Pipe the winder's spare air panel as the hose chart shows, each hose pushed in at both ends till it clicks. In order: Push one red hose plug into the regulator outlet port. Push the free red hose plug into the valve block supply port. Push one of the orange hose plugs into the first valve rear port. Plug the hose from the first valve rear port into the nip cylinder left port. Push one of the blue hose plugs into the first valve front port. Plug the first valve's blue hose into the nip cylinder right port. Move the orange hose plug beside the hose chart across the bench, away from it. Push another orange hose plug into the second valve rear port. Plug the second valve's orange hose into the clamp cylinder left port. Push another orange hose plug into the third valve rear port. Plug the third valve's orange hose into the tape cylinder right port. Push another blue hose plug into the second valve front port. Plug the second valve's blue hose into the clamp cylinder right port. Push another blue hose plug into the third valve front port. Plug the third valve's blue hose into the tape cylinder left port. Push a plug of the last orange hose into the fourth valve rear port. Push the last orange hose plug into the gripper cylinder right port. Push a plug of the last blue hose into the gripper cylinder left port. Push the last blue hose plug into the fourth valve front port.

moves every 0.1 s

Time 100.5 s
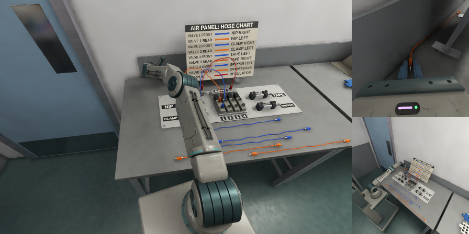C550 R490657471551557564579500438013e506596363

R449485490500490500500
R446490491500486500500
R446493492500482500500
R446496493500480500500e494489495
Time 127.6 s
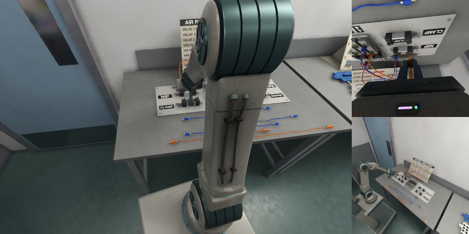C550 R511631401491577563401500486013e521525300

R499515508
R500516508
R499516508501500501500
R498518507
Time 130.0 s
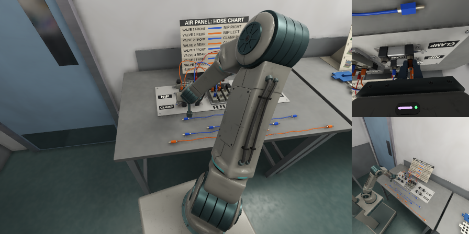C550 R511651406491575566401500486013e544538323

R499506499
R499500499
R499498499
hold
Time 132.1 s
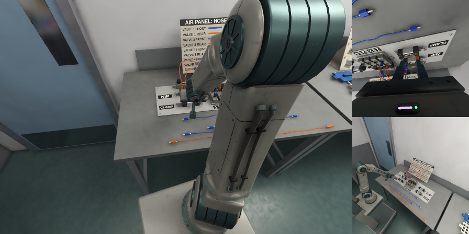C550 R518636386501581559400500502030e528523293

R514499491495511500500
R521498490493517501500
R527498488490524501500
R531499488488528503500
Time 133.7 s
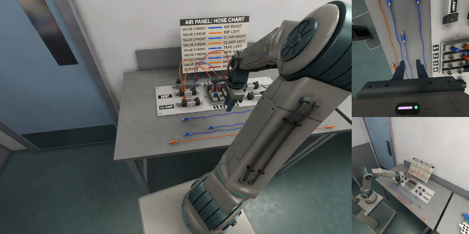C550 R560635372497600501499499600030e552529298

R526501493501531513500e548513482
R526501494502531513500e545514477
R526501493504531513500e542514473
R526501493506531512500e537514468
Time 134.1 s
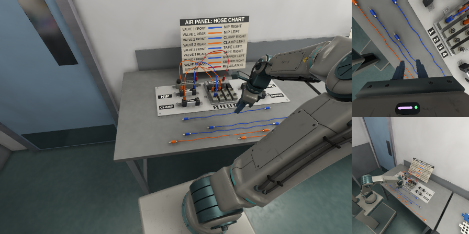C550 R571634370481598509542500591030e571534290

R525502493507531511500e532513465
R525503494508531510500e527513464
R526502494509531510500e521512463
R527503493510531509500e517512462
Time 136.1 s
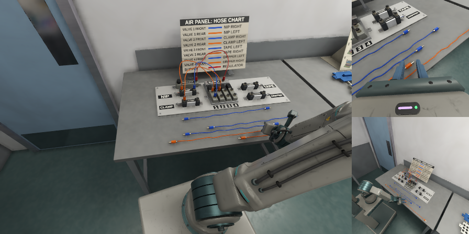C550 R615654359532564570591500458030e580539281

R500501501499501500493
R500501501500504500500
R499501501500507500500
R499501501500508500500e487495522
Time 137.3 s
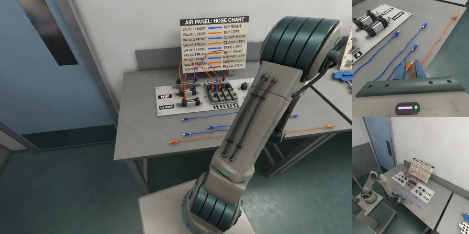C550 R614656361551565557574501433023e554536316

R500500501499509500500e457512539
R499500501499509499500e456515537
R500501502500512499500e447523543
R500500502500515499500e437532546
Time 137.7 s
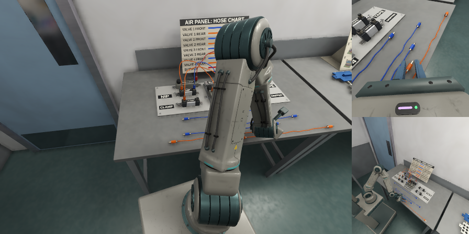C550 R614656361558565549564501423023e536542331

R499500503500517499500e434537542
R499501503500520499500e435540534
R499502502500524499500e438543527
R499503503500527499500e447539520
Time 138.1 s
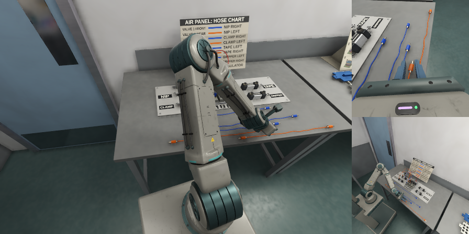C550 R614657362570565530539500408023e510557345

R499504502500529499500
R500509500500523499500
R500514500500512500500
R500516500e494522511
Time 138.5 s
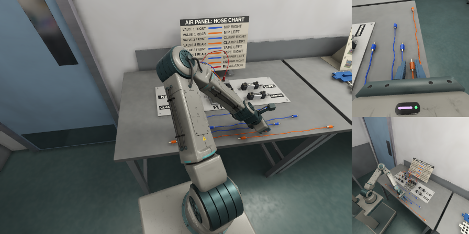C550 R614661362576564511514501401023e501568350

R501513500e495519509
R500509500e496513506
Re498505503
R500502499500500500477
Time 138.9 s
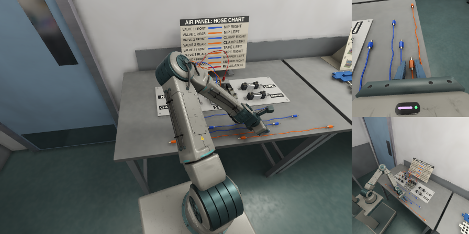C550 R614664362576565511514500401018e499573353

hold
hold
hold
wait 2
R500486500499501501500
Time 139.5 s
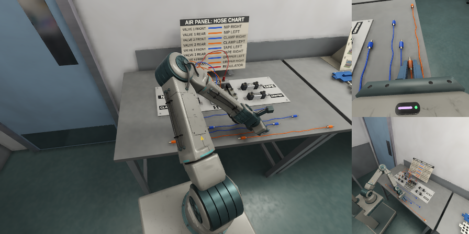C550 R614664362576564511514500401013e499574353

R500472501499503503500
R501463501500507507500
R502463502500511510500e550427452
R504459505499514513500e565429442
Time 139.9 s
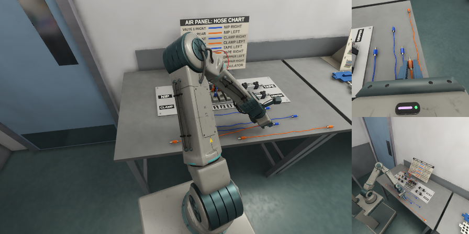C550 R614652363571571504505500400013e510552340

R506452510500518517500e570443441
R505451514502521521500e562464454
R504459518504521521500e549484473
R503469521504519519500e544497487
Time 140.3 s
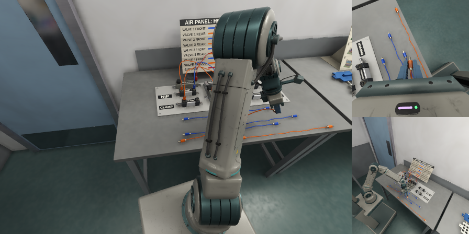C550 R615635367553584490482500402013e533535322

R502477524505517517500e548503491
R501482526506517516500e552506490
R499486528508518516500e554511491
R490492530510520518500e553514490
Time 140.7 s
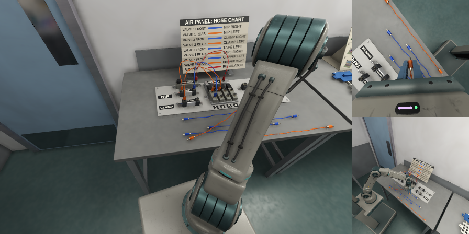C550 R615624379526596487455500411013e553538318

R480498531512522519500e550515487
R471505527514523519500e545512481
R465510522516523518500e540508474
R461515517518523517500e534504467
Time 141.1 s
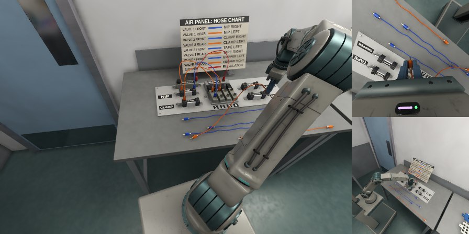C550 R605624389499600502430500429012e571542311

R458517515519523516500e528503465
R456519517520524514500e522501466
R455519520521524512500e515500472
R455519527522523510500e511501482
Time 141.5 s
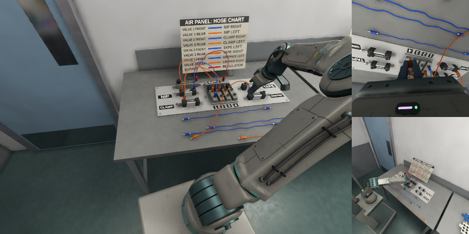C550 R589630396486594531410501456012e580542298

R456517536523522509500e505503497
R464513546521520507500e497504516
R475510553517516505500
R484511550510509502500
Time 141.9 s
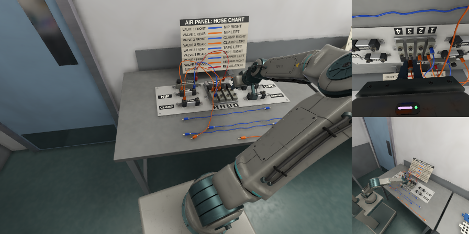C550 R575634413490581558402500482012e579544303

R491515542
R494519529
R496520518
R498514508
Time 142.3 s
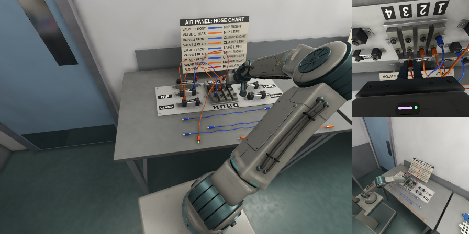C550 R573641426491579561401500485012e577549315

R499507502
hold
hold
hold
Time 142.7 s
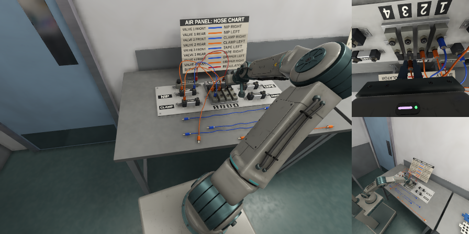C550 R573643426491579561401500485013e577550316

R500504502
R500509503
R500512503
R500511501
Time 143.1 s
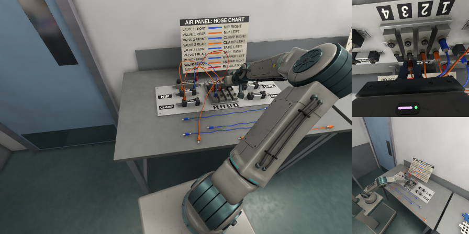C550 R573646427491579561401500485013e578551318

R500510500
R500510500
R500515499
R500519499
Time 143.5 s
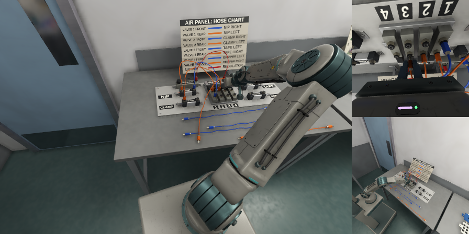C550 R573647428491577563401501486013e578552319

R500525498
R500530498
R500528498495500501500
hold
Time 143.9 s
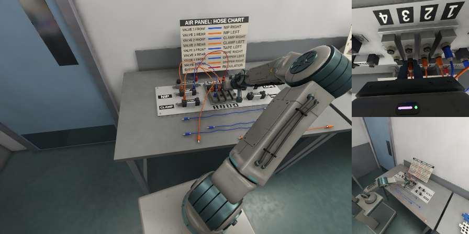C550 R573650428492576565401501486013e579553321

hold
hold
R499518499
hold
R499516499
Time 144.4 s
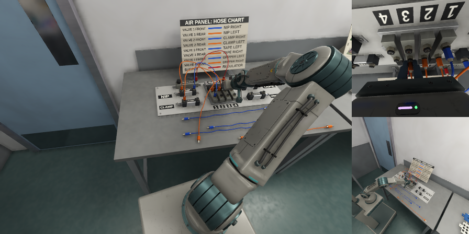C550 R573650428492576565401501486013e579553321

R499508499
R499500499
R499498500
hold
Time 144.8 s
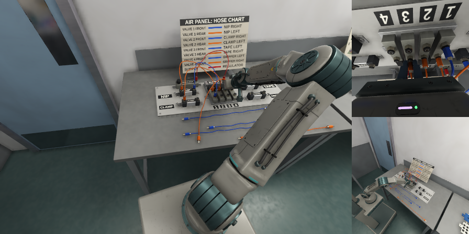C550 R573650427491578561401500486013e578553319

hold
hold
R499489500
R499481500
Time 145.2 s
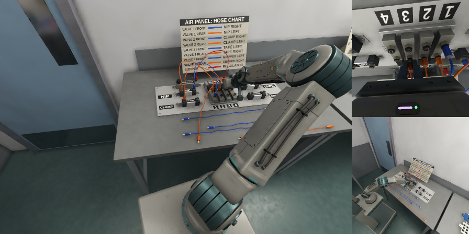C550 R572648427491579561401500486013e578552319

R499481500
hold
hold
hold
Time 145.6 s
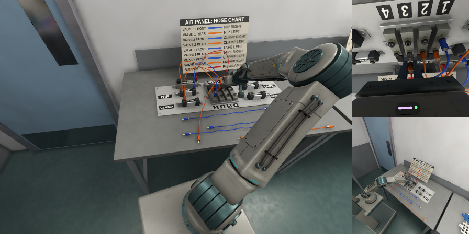C550 R573645427491578561401500486013e578551317

R500500500
hold
hold
hold
R501500500
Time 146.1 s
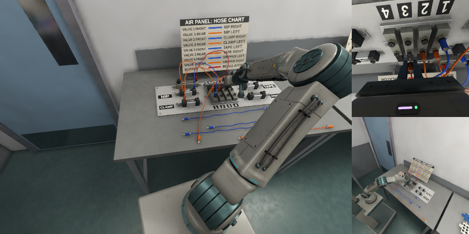C550 R573645427491578561401500486013e578551318

hold
hold
hold
R500504501
R500508501
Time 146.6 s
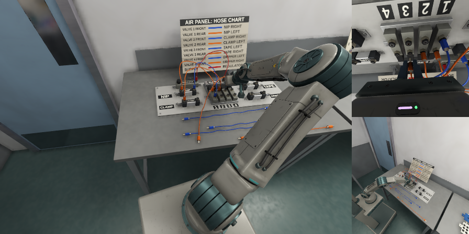C550 R573645427491578561401500486013e578551318

R500511501
R499511500
R499511500
R500512499
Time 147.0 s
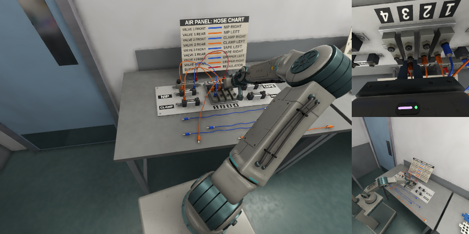C550 R573649428491578562401500486013e578553320

R500511500
R500509500
hold
hold
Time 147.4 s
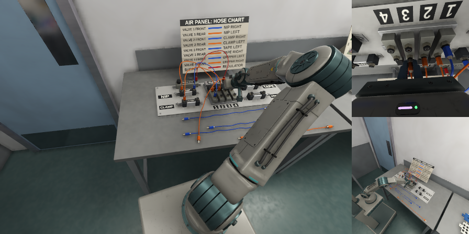C550 R573649428491577563401500486013e579553320

hold
R500513500
R500518500
R500523500
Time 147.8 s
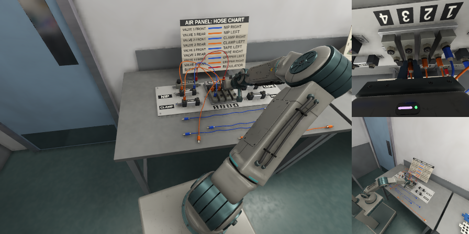C550 R573650428491577563401501486013e579553321

R499526500
R500526500
R500521501
hold
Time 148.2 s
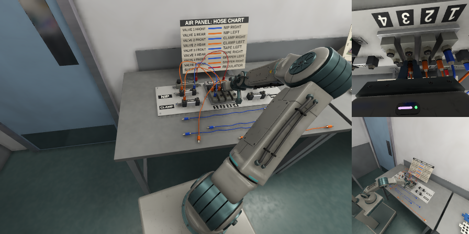C550 R573652429491576565401501486012e579554322

hold
R500510501
R500501501
R500499501
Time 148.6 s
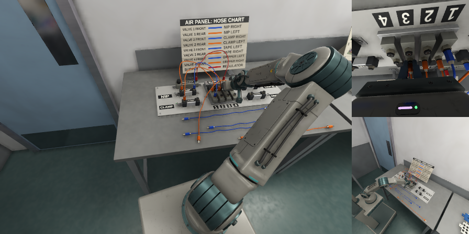C550 R573651427491577563401500486012e579554320

hold
hold
hold
R500484501
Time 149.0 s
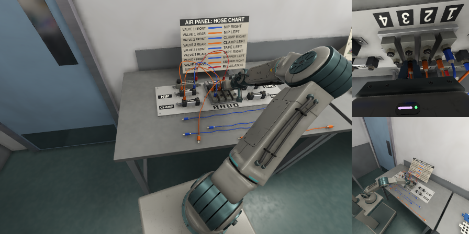C550 R573651427491578562401500486012e579554320

R500472501
R500472501
hold
R500500501
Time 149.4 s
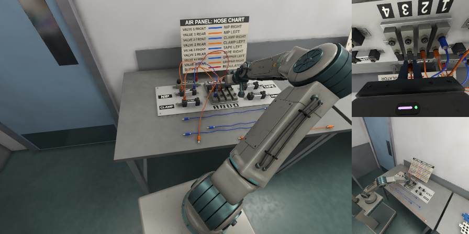C550 R573644428491579561401500486012e578551317

hold
hold
hold
hold
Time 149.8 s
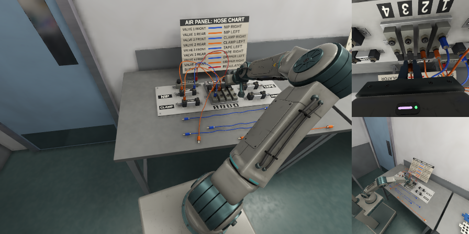C550 R573644428491578561401500486012e578551317

R501488493
R502475487
R502459484
R501452487
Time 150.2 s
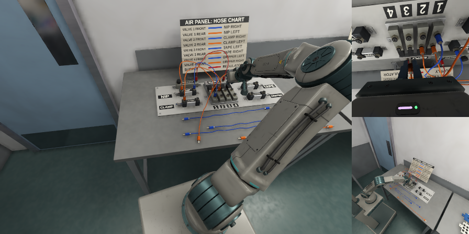C550 R573635424491578562401500486012e577546311

R500445498
R499448511
R496478529
R494515538
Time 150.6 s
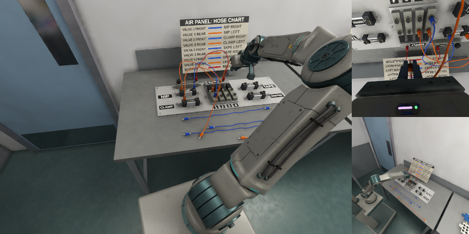C550 R573616427491579561401500485012e574542309

R495543528
R498550509
R501547493
R502541487
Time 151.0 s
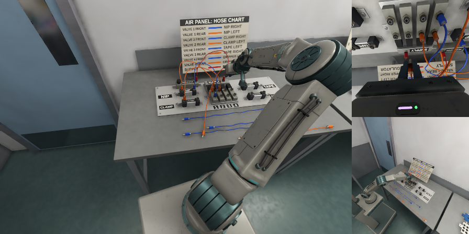C550 R572634433491578561401500485012e576550318

R502530485
R502520484
R501510489
hold
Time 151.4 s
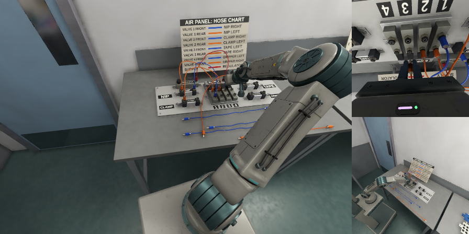C550 R573643428491578561401500486012e578551317

hold
hold
hold
hold
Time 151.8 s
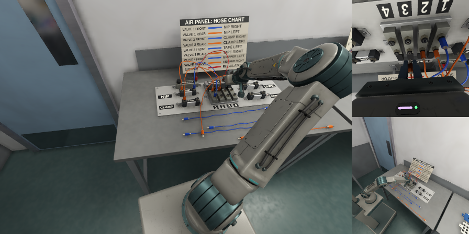C550 R572644427491578561401500486012e578550317

hold
R502491488
R504483474
R507482457497497500500
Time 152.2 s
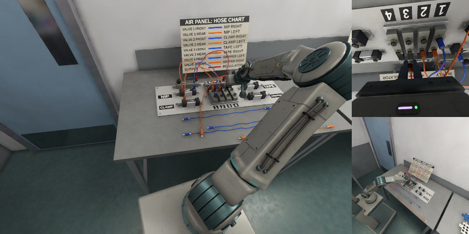C550 R573640423491578561401500486012e578547312

R508489447492492499500
R514495446485485497500e521499461
R518497450480479495500
R523499457477476493500
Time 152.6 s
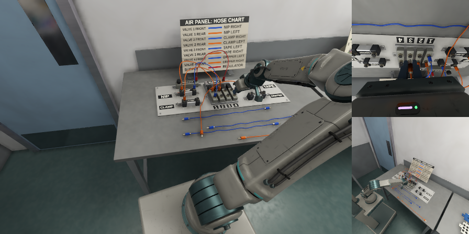C550 R579637402486588545405501468012e584545298

R524500463477475491500
R525499467478475488500
R525499470479475486500
R526498473481476484500
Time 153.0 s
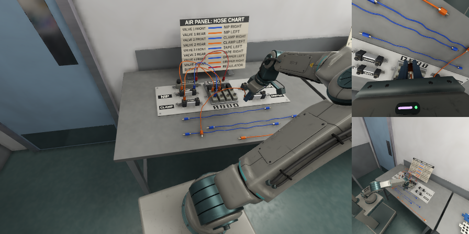C550 R588637388490599512422500437012e585547299

R526498475482476483500
R526498476484476481500
R526498477485475480500e489493505
R526500477487475479500
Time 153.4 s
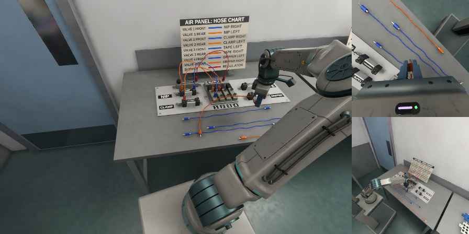C550 R599636378515598491447501415012e581545302

R526504477489475478500
R526509478491475477500
R524514479493475476500
R523522480495476476500e491494500
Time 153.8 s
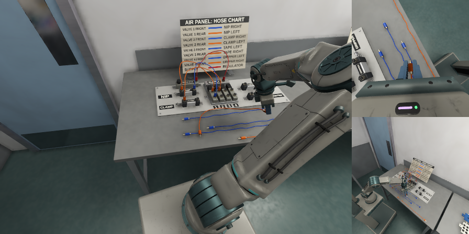C550 R609640369549587490480500402012e576541302

R520529482497476477500e498501505
R514536487499478480500e506509512
R508539492501481483500e514517517
R503537496501488490500
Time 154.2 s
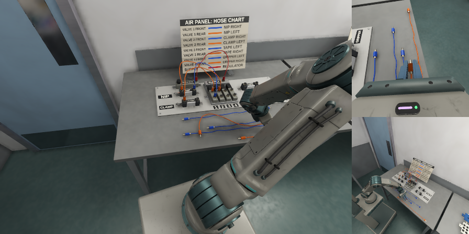C550 R616653363572569506509499400012e577544306

R502531498501495496500
R501521499
R500514499
R499507500
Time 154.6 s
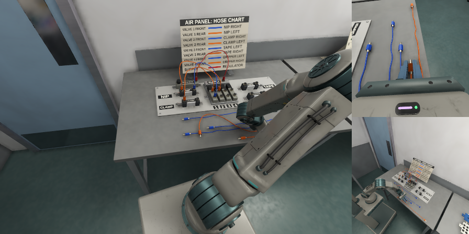C550 R617663362574566510514500401012e582550310

hold
hold
R500501501500500500518
hold
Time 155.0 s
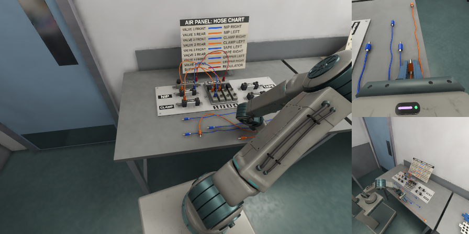C550 R617663362574566510513500401013e583551311

hold
hold
hold
hold
